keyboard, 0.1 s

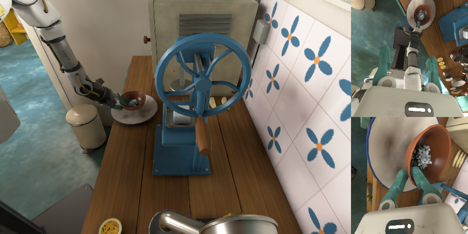R -233 541 639, 48 80 36, 65 -60 47, 7. L -275 110 694, 0 100 0, 70 0 -72, 72. Camera 605, 0 69 72, 100 0 0

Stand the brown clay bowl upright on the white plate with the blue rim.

R> s1 x7
